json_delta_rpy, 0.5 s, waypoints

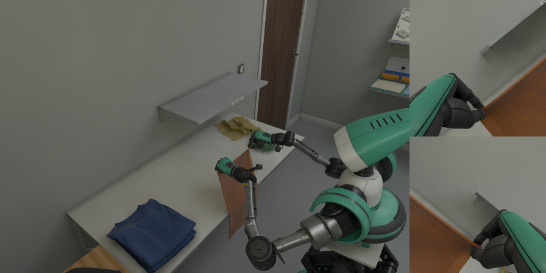R 615 -136 262, 59 12 -80, 78 18 60, 0, tips 14 39 124, 17 51 126, 7 45 63, -10 43 56, -22 42 51. L 614 137 263, 58 -14 -80, -78 19 -60, 0, tips 14 -40 125, 16 -53 126, 6 -45 63, -10 -43 56, -22 -41 51. Base. Camera -65 1052 1170, 55 -65 -53, -77 -64 -2

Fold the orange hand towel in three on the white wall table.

{"right": {"position": {"x": 47.3, "y": -0.3, "z": -35.4}, "rotation": {"roll": 0.5, "pitch": -2.0, "yaw": -1.1}, "thumb": {"thumb_x": 4.1, "thumb_y": 23.3, "thumb_z": -9.6}, "index": {"index_x": 4.6, "index_y": -24.0, "index_z": -11.5}, "middle": {"middle_x": 0.0, "middle_y": -0.2, "middle_z": 0.6}, "ring": {"ring_x": -0.3, "ring_y": -0.2, "ring_z": 0.2}, "little": {"little_x": 0.6, "little_y": -0.3, "little_z": 0.2}}, "left": {"position": {"x": 47.6, "y": -0.7, "z": -35.0}, "rotation": {"roll": -0.6, "pitch": -1.9, "yaw": 1.0}, "thumb": {"thumb_x": 4.6, "thumb_y": -29.5, "thumb_z": -13.2}, "index": {"index_x": 6.0, "index_y": 28.3, "index_z": -14.2}, "middle": {"middle_x": 0.0, "middle_y": 0.2, "middle_z": 0.1}, "ring": {"ring_x": -0.1, "ring_y": -0.3, "ring_z": -0.2}, "little": {"little_x": 0.4, "little_y": 0.0, "little_z": 0.0}}}
